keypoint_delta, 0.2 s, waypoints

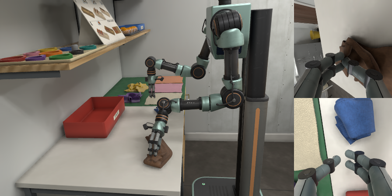R 3 526 1586, 0 100 0, -17 0 -99, 8, tips 0 -13 145, 12 12 147, -12 11 146. L -13 585 941, -29 68 -67, 28 73 62, 0, tips 0 7 146, 12 -6 147, -12 -4 146. Base. Camera 630, -2 32 95, 100 7 0

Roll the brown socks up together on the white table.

R500500500499500495501500504t500499501i500500499m500500500 L501503502498498498498497499t500485492i500512495m500509496
